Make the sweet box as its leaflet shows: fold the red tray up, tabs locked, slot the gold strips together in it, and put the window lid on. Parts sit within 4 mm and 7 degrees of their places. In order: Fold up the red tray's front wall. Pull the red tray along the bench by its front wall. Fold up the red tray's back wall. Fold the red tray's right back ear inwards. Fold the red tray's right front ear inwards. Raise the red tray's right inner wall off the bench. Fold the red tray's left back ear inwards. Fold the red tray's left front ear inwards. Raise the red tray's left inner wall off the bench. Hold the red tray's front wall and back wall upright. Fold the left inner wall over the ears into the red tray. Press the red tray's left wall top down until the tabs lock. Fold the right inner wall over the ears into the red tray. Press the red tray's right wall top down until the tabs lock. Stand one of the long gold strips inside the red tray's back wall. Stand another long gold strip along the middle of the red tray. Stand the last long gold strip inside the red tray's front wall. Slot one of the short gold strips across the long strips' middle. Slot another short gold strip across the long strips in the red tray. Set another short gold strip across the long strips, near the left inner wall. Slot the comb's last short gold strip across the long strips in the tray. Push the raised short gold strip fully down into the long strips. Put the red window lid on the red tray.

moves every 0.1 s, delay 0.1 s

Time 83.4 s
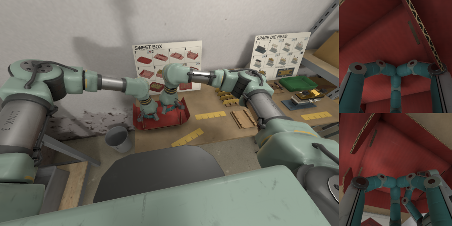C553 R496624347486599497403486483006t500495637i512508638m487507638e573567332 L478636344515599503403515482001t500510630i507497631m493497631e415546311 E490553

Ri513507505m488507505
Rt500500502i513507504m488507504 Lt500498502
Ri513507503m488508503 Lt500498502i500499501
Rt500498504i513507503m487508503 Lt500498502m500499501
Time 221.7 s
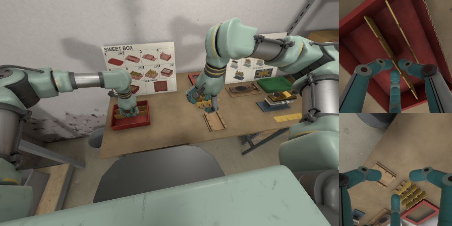C553 R535587327500600501466500594053t500465635i530518635m470517635e604540320 L447627344491600502482496598012t500514647i512492647m489493647e399546302 E490553

hold
hold
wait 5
L500499498
hold
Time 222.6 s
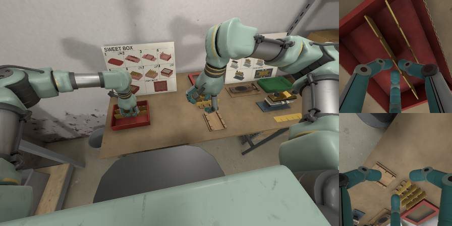C553 R535587327500600501466500594053t500465635i530518635m470517635e604540320 L447627344491600502482496598012t500514646i512493647m488493647e399546302 E490553

hold
hold
hold
hold
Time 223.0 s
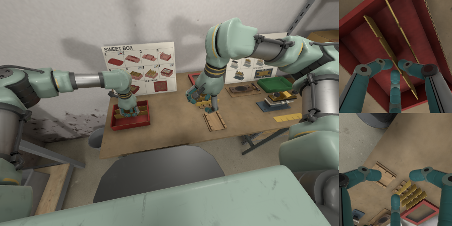C553 R535587327500600501466500594053t500465635i530518635m470517635e604540320 L447628344491600502482496598012t500514646i512493647m488493647e399546302 E490553

hold
hold
hold
L499498500
hold
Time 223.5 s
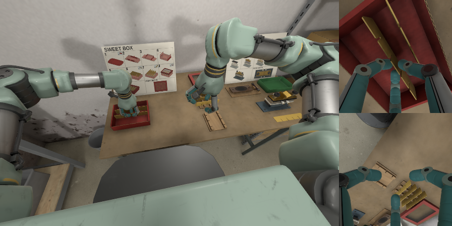C553 R535587327500600501466500594053t500465635i530518635m470517635e604540320 L447628344491600502482496598012t500514646i512493647m488493647e399546302 E490553

hold
L500499499
hold
hold
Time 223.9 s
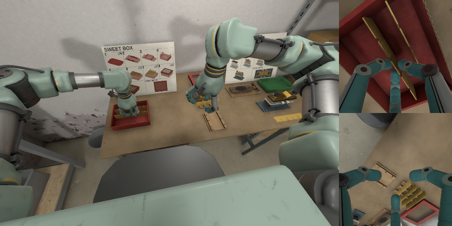C553 R535587327500600501466500594053t500465635i530518635m470517635e604540320 L447627344491600502482496598012t500514646i512493647m488493647e399546302 E490553

hold
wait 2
L499499500
hold
hold
